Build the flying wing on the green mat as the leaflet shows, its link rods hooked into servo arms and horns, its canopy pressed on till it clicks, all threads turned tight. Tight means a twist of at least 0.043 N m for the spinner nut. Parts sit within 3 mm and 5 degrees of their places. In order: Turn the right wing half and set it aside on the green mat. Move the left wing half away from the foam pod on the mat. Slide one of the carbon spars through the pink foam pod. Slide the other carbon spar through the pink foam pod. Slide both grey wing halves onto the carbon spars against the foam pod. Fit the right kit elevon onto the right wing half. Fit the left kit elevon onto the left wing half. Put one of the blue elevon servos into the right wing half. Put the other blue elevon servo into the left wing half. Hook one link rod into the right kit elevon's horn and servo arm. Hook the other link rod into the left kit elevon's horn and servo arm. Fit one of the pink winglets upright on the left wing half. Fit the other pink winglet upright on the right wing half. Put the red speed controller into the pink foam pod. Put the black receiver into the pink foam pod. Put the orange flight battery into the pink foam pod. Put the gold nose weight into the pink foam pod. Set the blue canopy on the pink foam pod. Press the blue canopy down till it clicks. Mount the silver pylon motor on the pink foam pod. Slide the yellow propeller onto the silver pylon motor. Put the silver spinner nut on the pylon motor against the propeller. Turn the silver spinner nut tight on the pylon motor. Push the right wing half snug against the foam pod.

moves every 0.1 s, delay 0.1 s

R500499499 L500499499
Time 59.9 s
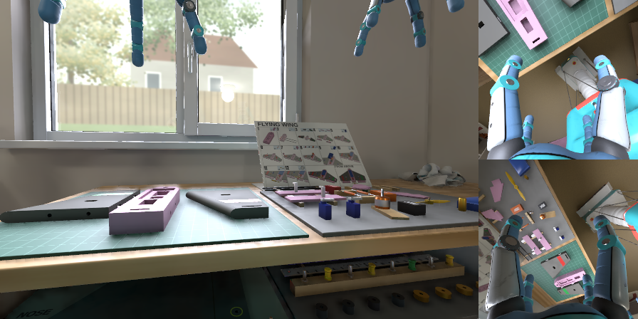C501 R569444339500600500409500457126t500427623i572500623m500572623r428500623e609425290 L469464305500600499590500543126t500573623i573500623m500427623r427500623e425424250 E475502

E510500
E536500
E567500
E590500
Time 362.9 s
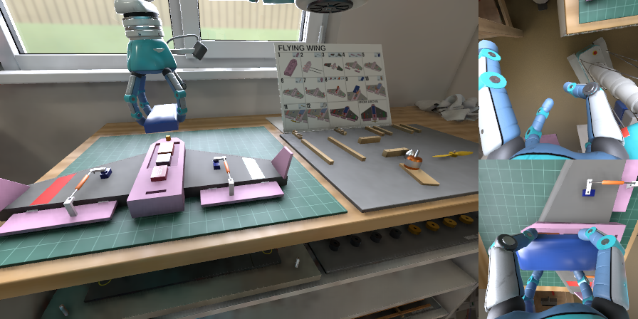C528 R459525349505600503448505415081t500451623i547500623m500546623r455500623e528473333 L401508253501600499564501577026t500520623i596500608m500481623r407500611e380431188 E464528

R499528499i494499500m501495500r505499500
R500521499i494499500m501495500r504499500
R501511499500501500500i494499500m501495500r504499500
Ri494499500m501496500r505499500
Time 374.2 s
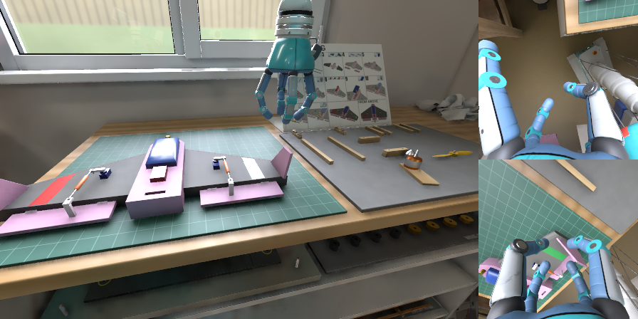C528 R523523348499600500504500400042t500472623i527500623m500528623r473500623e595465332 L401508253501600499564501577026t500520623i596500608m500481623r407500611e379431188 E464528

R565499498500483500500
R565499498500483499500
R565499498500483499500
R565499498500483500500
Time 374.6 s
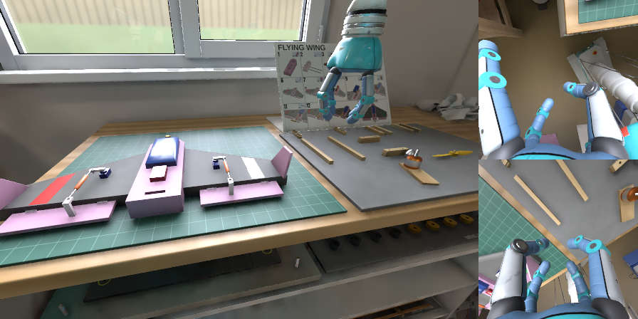C528 R551523348499600500529500404042t500472623i527500623m500528623r472500623e615452315 L401508253501600499564501577026t500520623i596500608m500481623r407500611e379431188 E464528

R565499498500483500500
R561502499500483499500
R554506499500485499500
R541514499500489500500
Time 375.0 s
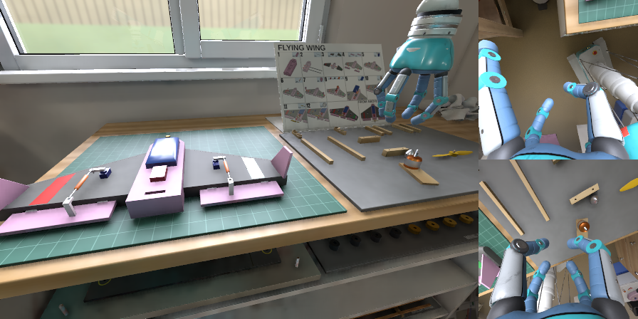C528 R579524347499600500551500414042t500472623i527500623m500528623r472500623e622439298 L401508253501600499564501577026t500520623i596500608m500481623r407500611e379431188 E464528

R527522499500492500500
R514528499
R505531500
R501528500
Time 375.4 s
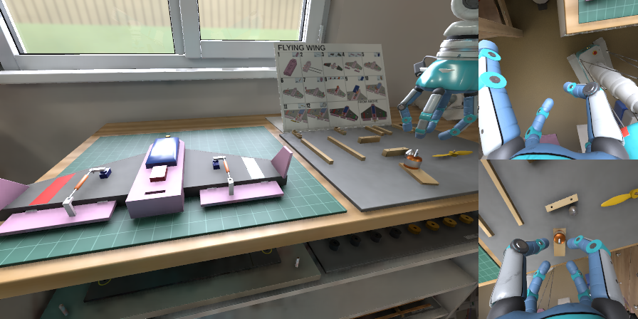C528 R592533347499600499561500421042t500472623i527500623m500528623r472500623e623438296 L401508253501600499564501577026t500520623i596500608m500481623r407500611e379431188 E464528

R500522499
R499511499
hold
R500499500
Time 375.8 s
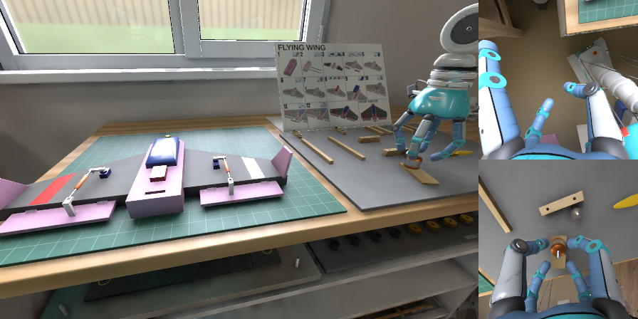C528 R592543347499600499561500421042t500472623i527500623m500528623r472500623e622442301 L401508253501600499564501577026t500520623i596500608m500481623r407500611e379431188 E464528

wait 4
R500499500
hold
hold
R500505499
R500510498
R501511498499500500500
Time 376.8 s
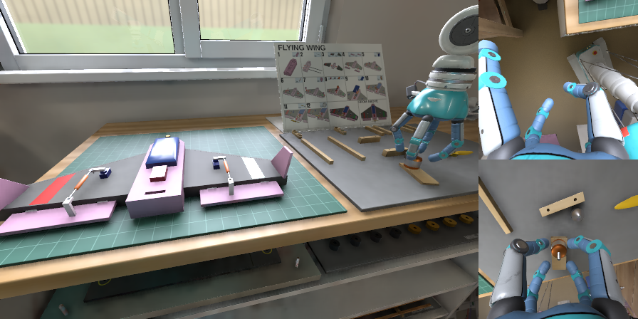C528 R592544347499600500561500421042t500472623i527500623m500528623r472500623e622442302 L401508253501600499564500577026t500520623i596500608m500481623r407500611e380431188 E464528

R501509498
hold
hold
hold
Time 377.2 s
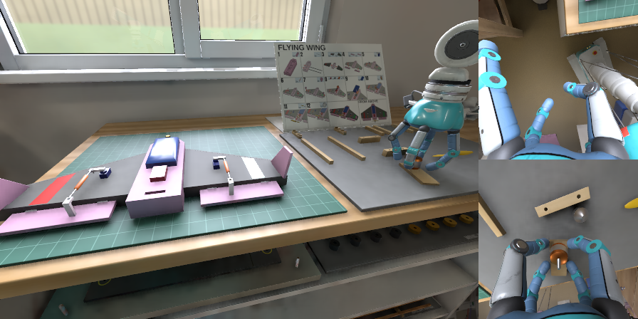C528 R592548347499600499561499421042t500472623i527500623m500528623r472500623e622444303 L401508253501600499564501577026t500520623i596500608m500481623r407500611e380431188 E464528

Rt500505500i495500500m500495500r504500500
hold
Rt500505500i495500500r504500500
Rt500505500i495500500m500495500r504500500
Rt500505500i495500500m500495500r504500500
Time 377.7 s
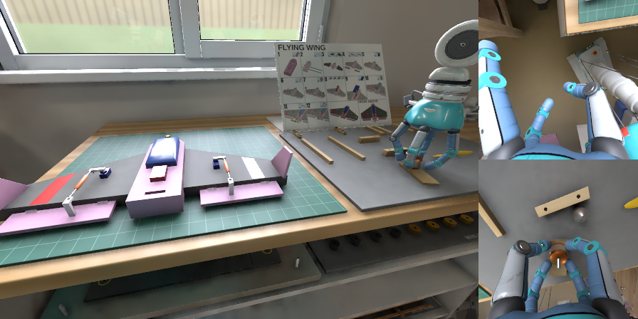C528 R592548347499600499561499421033t500477623i523500623m500524623r476500623e622444303 L401508253501600499564501577026t500520623i596500608m500481623r407500611e380431188 E464528

Rt500505500i495500500m500495500r504500500
Rt500505500i495500500m500495500r504500500
Rt500501500i499500500m500499500r504500501
Rt500500499m500500499r504500500
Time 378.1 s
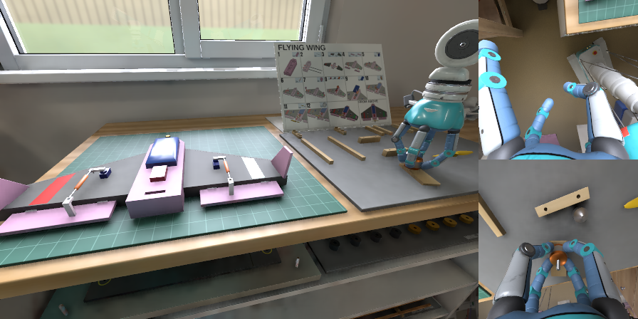C528 R592548347499600499561499421024t500482624i519500624m500520624r480500623e622444303 L401508253501600499564501577026t500520623i596500608m500481623r407500611e380431188 E464528

Rt500505498i494500498m500494498r503500499
Rt500509497i488500495m500489496r508500496
Rt500507498i490500496m500491497r506500497
Rr506500497
hold
Rt500506497
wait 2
R500489500m500491496r507500497
R498478500
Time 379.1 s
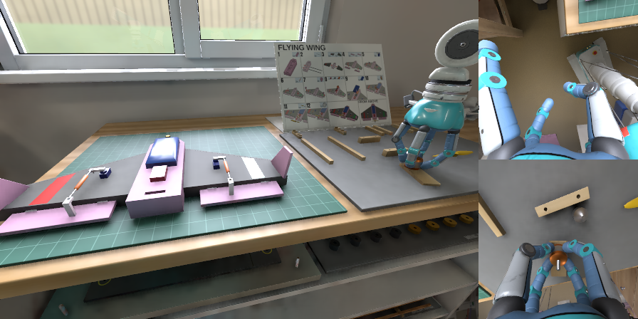C528 R592548346499600498561499421023t500483623i518500624m500519623r481500623e622444303 L401508253501600499564501577026t500520623i596500608m500481623r407500611e379431188 E464528

R488469501t500507497i490500496
R476465503m500490496r508500496
R462469505t500508497i489500495m500489496r509500496
R452476506
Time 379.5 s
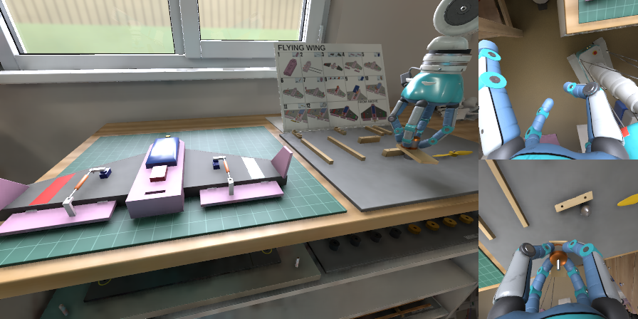C528 R585535348499600499561499421022t500483623i518500624m500519623r482500623e622441300 L401508253501600499564501577026t500520623i596500608m500481623r407500611e379431188 E464528

R447480506
R447481506m500489495
R452483505
R459485505
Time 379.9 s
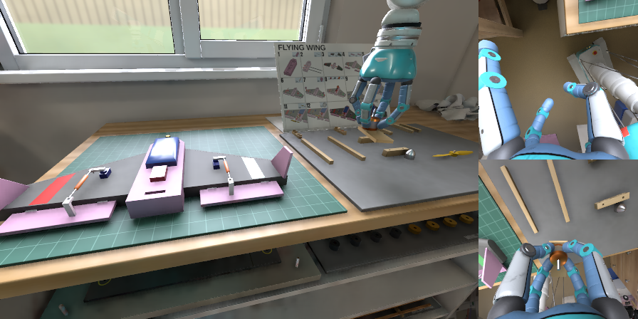C528 R562527350500600499561499421022t500483624i518500624m500519623r482500623e619447309 L401508253501600499564501577026t500520623i596500608m500481623r407500611e380431188 E464528

R470488503e487509518
R480492502500500501500e490505512
R490495501
hold
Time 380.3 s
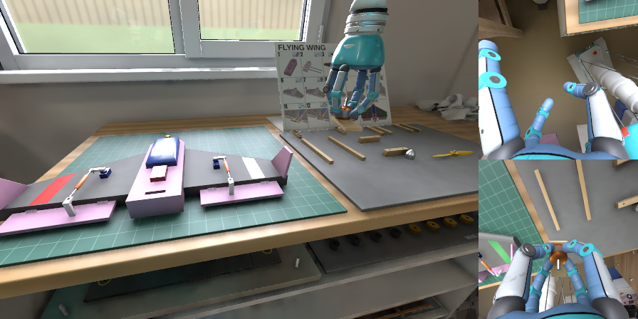C528 R550522351499600499561499421022t500483624i518500624m500519623r482500623e613453317 L401508253501600499564500577026t500520623i596500608m500481623r407500611e380431188 E464528

hold
hold
B499500501
B493500507
B481500519
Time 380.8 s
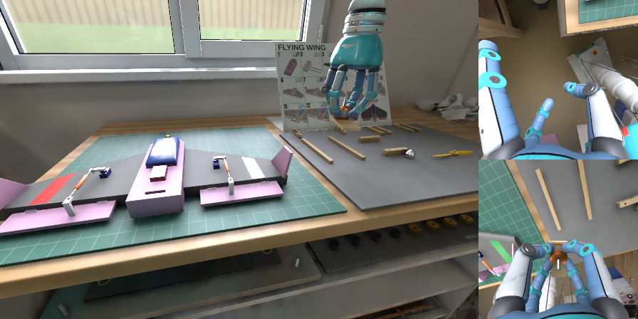C528 R550522351499600499561499421022t500483624i518500624m500519623r482500623e613453317 L401508253501600499564501577026t500520623i596500608m500481623r407500611e380431188 E464528

R501497497 B468499534
L502497495 B457499547
B449500557
R499499501 L500499499 B442500566
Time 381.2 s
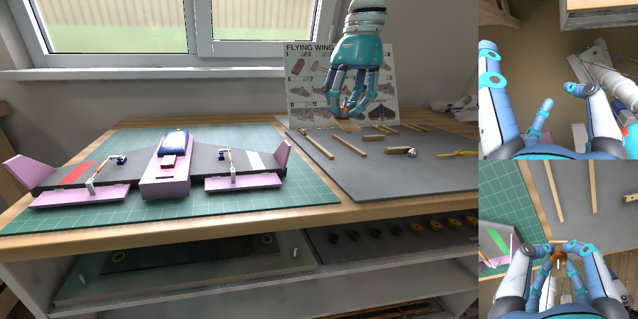C528 R550522351499600499561499421022t500483624i518500624m500519623r482500623e613453318 L401508252501600499564501577026t500520623i596500608m500481623r407500611e380431188 E464528

B439500575
B439501578
R500499500 L500499500 B442502579
B449502580
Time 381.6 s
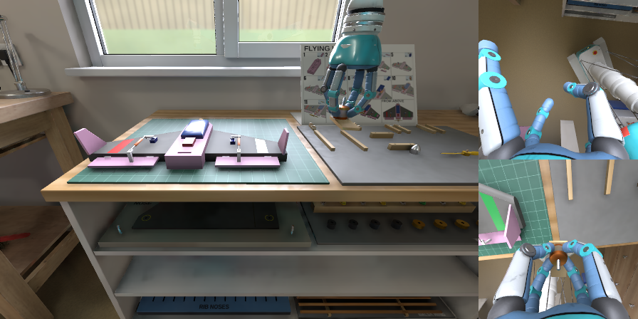C527 R549522352499600499561500421022t500483624i518500624m500519623r482500623e612453318 L401508252501600499564500577026t500520623i596500608m500481623r407500611e379432188 E464528

B459503573
B470503562
R500500501 B483503549
L500499502
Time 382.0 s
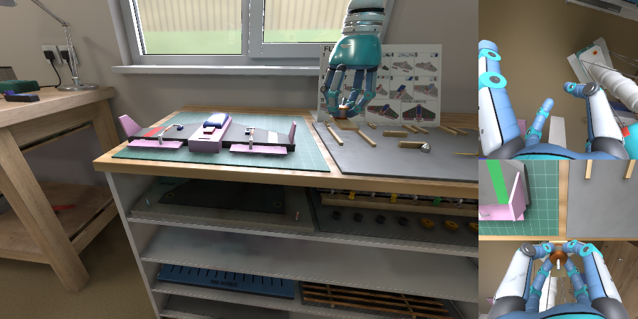C527 R549522352499600499561500421022t500483624i518500624m500519623r482500623e611453319 L401508252501600499564500577026t500520623i596500608m500481623r407500611e380432185 E464528

R499500501
R502500501
L503498499
Rt500508496m501489495r509500496 L502498498
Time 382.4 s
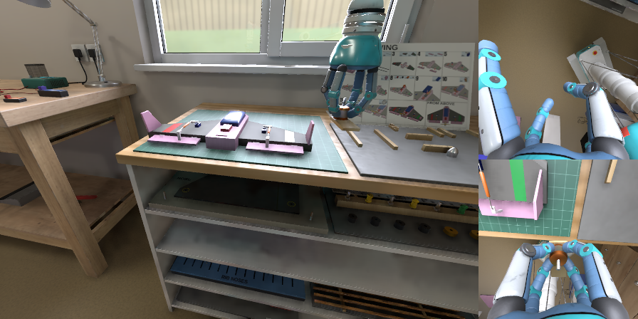C528 R550523351499600498562499421022t500483624i518500624m500519623r482500623e613453317 L401508252501600499564501577026t500520623i596500608m500481623r407500611e380431187 E464528

R500498499m501489495
Rm501489495
Rm501489496
Rm501489496
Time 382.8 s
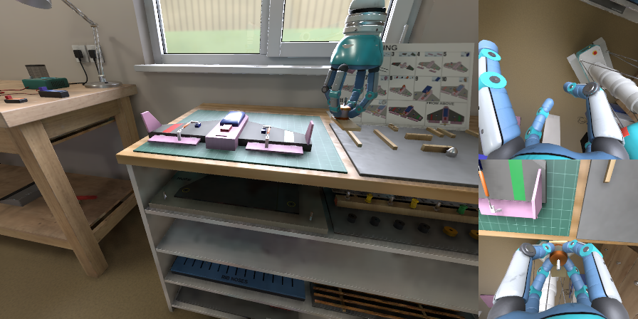C528 R550522351499600498562499421022t500483623i518500624m500519623r482500623e613453317 L401508253501600499564501577026t500520623i596500608m500481623r407500611e380431188 E464528

Rm501489496
R496498502503500499500m501489495 B500500500
R488497506509501498500m501489495
R478496512517501497500m502489495
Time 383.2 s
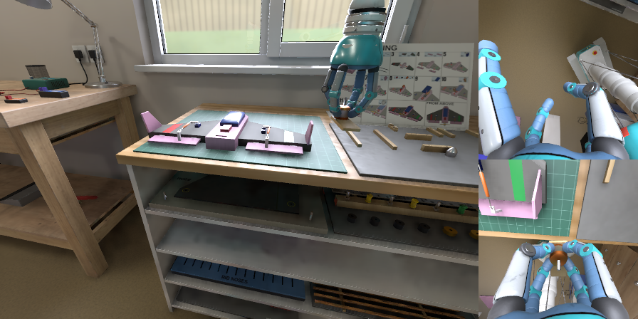C528 R549522352500600500561501421022t500483623i518500624m500519624r482500623e612453318 L401508253501600499564501577026t500520623i596500608m500481623r407500611e379431188 E464528

R470495519523501495500m502489495
R466495523526501494500m502489495
R464496525528501495500m502489495
R464497524529502495500m502489495
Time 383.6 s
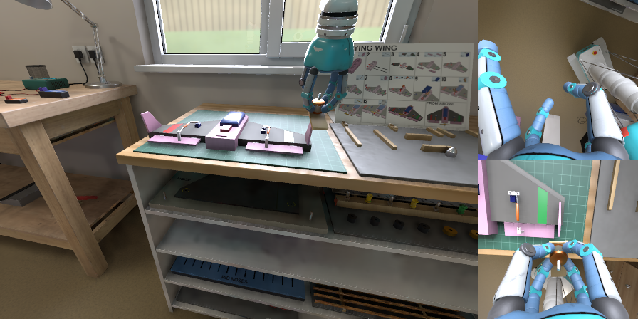C528 R538521360506595531561521424022t500483623i518500624m500519623r482500623e604459326 L401508253501600499564501577026t500520623i596500608m500481623r407500611e379431188 E464528

R465498520528502495500m502489495
R465499514528501495500m502489495
R466500509529501495500m502489495e455521517
R465502504529501495500m502489495e449518514
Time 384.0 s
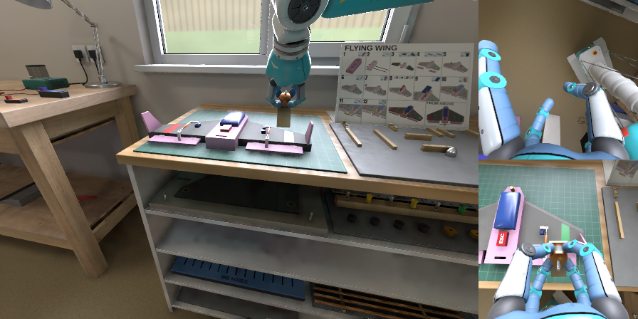C528 R522520369514573567562546437022t500483623i518500624m500519623r482500623e587470336 L401508253501600499564501577026t500520623i596500608m500481623r407500611e380431188 E464528

R462504500528501495500m502489495e441512511
R457508497528501495500m502489495e429508506
R451512494528500495500m502489496e419507499
R450515490526500496500m502489496e410497489
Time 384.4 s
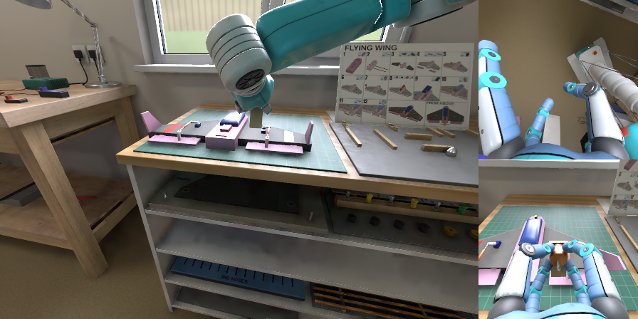C528 R505522371519537591565564460022t500483623i518500624m500519623r482500623e561475340 L401508253501600499564501577026t500520623i596500608m500481623r407500611e379431188 E464528

R454518488522500496500m502489496e408495477
R468513494517500497500m502489495e430496475
R486507506509500499500m502489495e464496484
R499502512i488500495m502489495e490495495
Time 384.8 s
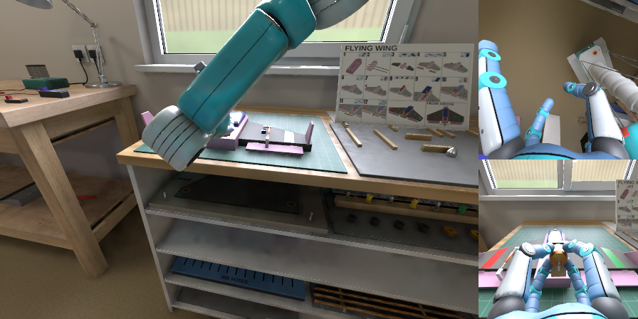C528 R486527367520503598569571484022t500483623i518500624m500519624r482500623e525475332 L401508253501600499564500577026t500520623i596500608m500481623r407500611e380431188 E464528

Rm502489495e498496499
Rm502489495
Rm502489495
Ri489500495m502489495
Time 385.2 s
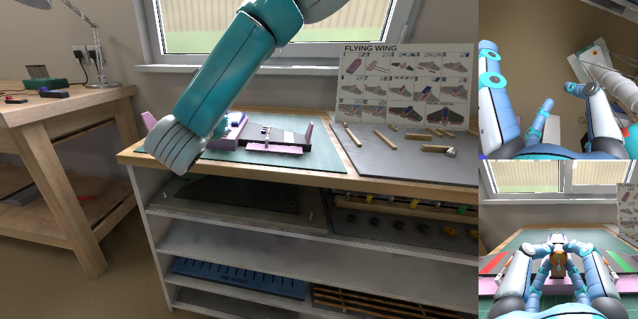C528 R486528371520501598569571485022t500483623i518500624m500519623r482500623e522473330 L401508253501600499564500577026t500520623i596500608m500481623r407500611e380431188 E464528

R501499500m502489495
Rm502489495
R499502499501500500500m502489495
R497505499503501500500t500507497m502489495e490507494
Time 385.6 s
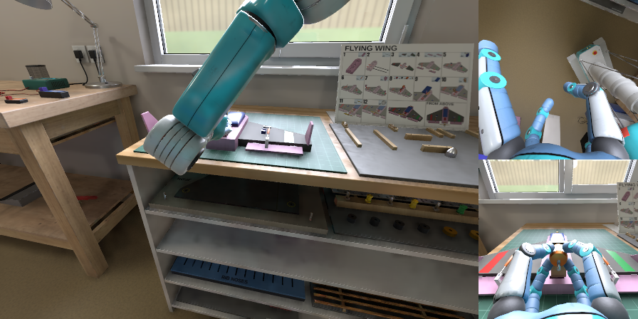C528 R486528371520501598569571485022t500483623i518500624m500519623r482500623e522473330 L401508253501600499564501577026t500520623i596500608m500481623r407500611e380431188 E464528

R498507499m502489495e488507493
R499509499m502489496e493504495
R501511499m502490496e494506496
R502513499m502490496e495505496
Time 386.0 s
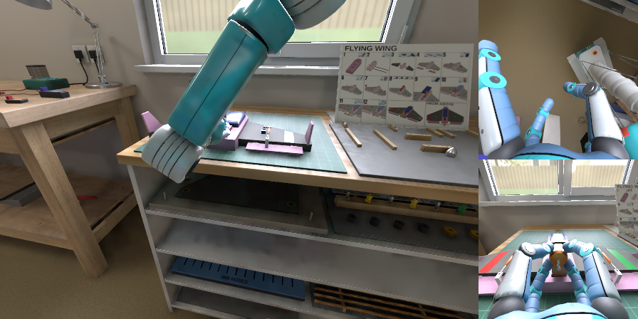C527 R484530371521498598568572487022t500482623i518500624m500518623r482500623e518475328 L401508253501600499564500577026t500520623i596500608m500481623r407500611e380431188 E464528

R502514500m502491496r507500497e495507496
R502513501m503494497r505500498e496505496
R503510500t501511496i486499494m503495498
Ri485499493m503495497r503499498
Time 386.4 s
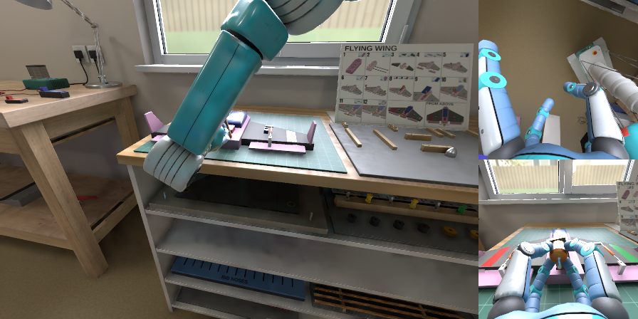C527 R484534371520497598569572488022t500480624i521500625m500516623r485500622e516477326 L401508253501600499564500577026t500520623i596500608m500481623r407500611e380431188 E464528

Ri484499493m504495497r503499498
Rt501511495i484499493m504495498r502499499
R502503499t501512495i484498493m504497499r501498500
R502497498t501513495i484498493m504498499r500498500
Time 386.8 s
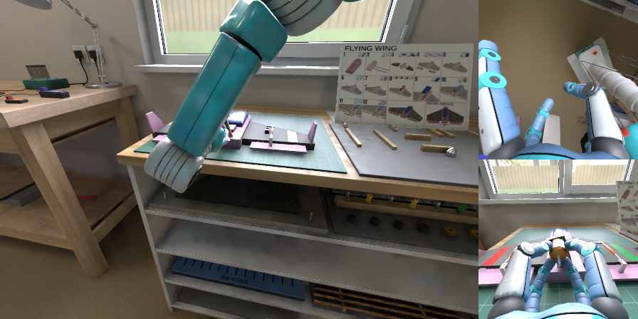C528 R484534371521497598568572488023t500478625i522500625m500515622r485500621e515477326 L401508253501600499564500577026t500520623i596500608m500481623r407500611e380431188 E464528

R501491498499500500500t501513495i484497493m504498499r500497500
R500486499501500500500t501512495i484497493m504498499r501497500
R500483499t501511495i484497493m504495498r502497499
R500489499t501510495i485497493m504494498r502497499
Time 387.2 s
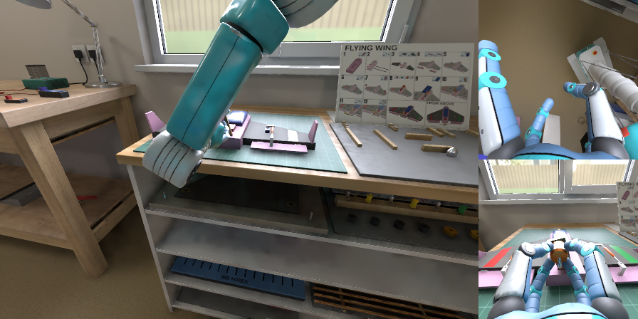C528 R484531370520497598568572488023t500481624i520500624m500517623r483500622e516474326 L401508253501600499564501577026t500520623i596500608m500481623r407500611e380431188 E464528

Rt501510495i485497493m504494498r503497499
Rt501510496i485497493m504494498r502497499
Rt501510496i485497493m504494498r502497499
R501498499t501510496i485497493m504494498r502497499
